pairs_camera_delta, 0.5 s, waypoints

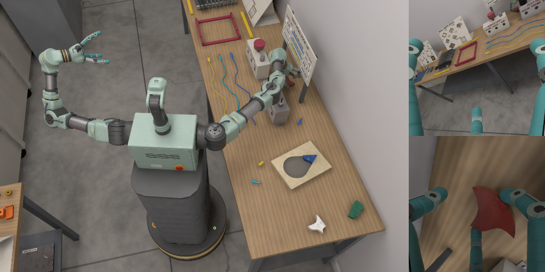R 500 -329 1942, 49 39 78, -87 31 38, 76, tips 0 -51 146, 38 21 150, -38 20 150. L -502 -419 1625, 87 -27 41, 44 79 -43, 142, tips 0 82 147, 71 -41 147, -71 -41 147. Base. Camera 1575, -5 -52 -85

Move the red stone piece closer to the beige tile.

R: position x=-42 y=-43 z=+3 rotation rx=-10.8 ry=-11.7 rz=-28.3 grip=-15 thumb thumb_x=+0 thumb_y=-1 thumb_z=+0 index index_x=-7 index_y=-1 index_z=-1 middle middle_x=+7 middle_y=-2 middle_z=-1 | L: position x=-1 y=+0 z=+0 rotation rx=+0.1 ry=+0.0 rz=+0.0 | base forward=+0 left=+0 turn_left=+0.0
